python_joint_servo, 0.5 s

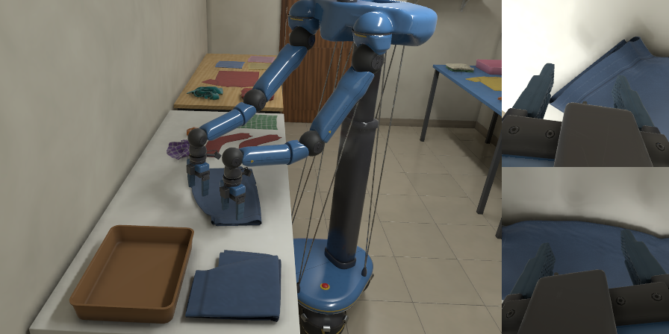R joints -17 46 35 0 -80 3, 657 -43 80, 3 0 -100, 24 -97 0, 85. L joints -4 28 67 0 -95 18, 604 175 80, 0 -1 -100, 23 -97 1, 75. Torso joints 747. Base. Camera 1167 1392 950, -41 -79 -45, -89 46 2
right.servo_j([-0.293, 0.809, 0.610, -0.006, -1.394, 0.055])
right.gripper.move(0.085)
left.servo_j([-0.074, 0.495, 1.172, 0.006, -1.663, 0.310])
left.gripper.move(0.075)
torso.move(0.747)
base.move(0.000, 0.000, 0.000)

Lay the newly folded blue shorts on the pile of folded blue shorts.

right.servo_j([-0.285, 0.776, 0.669, -0.007, -1.421, 0.090])
right.gripper.move(0.081)
left.servo_j([-0.105, 0.464, 1.218, 0.006, -1.679, 0.297])
left.gripper.move(0.072)
